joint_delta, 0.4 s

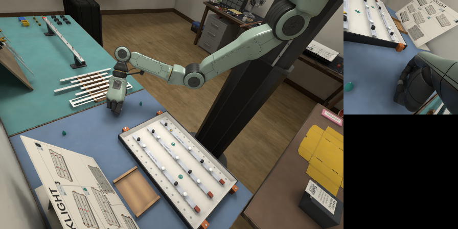R joints 54 32 67 39 -98 -87, 514 -385 800, 3 1 -100, 78 62 3, 4, tips 22 39 129, 24 71 131, 8 53 85, -13 49 75. Torso joints 622. Base. Camera 917 105 1469, -63 -32 -70, -63 74 23

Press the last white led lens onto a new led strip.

R487435667512430576498t500501500i500499500m500500500r500501500 B500500500
